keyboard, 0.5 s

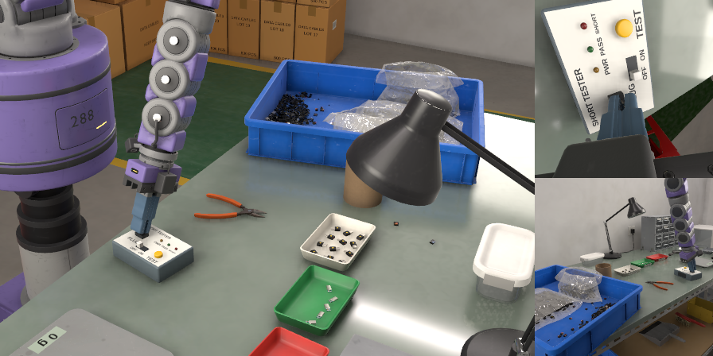R -224 738 1112, -24 92 -29, -60 -38 -71, 4. Base. Camera 798, 1 49 87, 100 -2 0

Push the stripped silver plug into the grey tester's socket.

> a1 s1 i7 l6 x4
